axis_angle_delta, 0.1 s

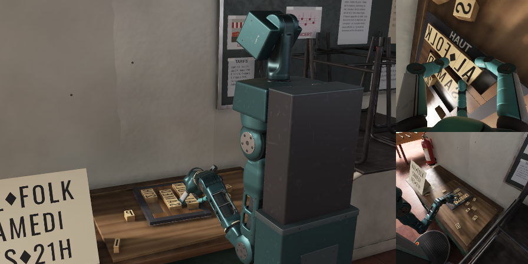R 529 3 59, 62 -7 -78, -78 9 -62, 58, tips 0 -37 153, 33 19 152, -31 18 152. Base. Camera -847 669 765, 86 -43 -28, -45 -89 1

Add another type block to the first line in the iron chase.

position: 0.0 0.0 -0.1; rotation: -0.89 -0.17 -0.42 0.2; gripper: 6.2; thumb: 0.0 0.0 0.0; index: 0.0 0.0 0.0; middle: -0.4 0.2 0.1
base: 0.0 0.0 0.0
